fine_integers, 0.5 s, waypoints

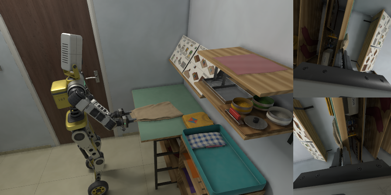R 474 -68 785, 99 1 -11, -11 0 -99, 6. L 464 64 786, 99 1 -11, 11 1 99, 4. Base. Camera 181 -1308 1826, 27 80 -53, 93 -35 -5
47405,-6788,78549,-12942,12769,-11464,594,46350,6445,78584,12774,12997,11628,404,0,0,0

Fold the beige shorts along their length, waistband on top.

47013,-6745,78852,-13636,13376,-11060,0,45933,6520,78887,13427,13657,11249,0,16,0,0
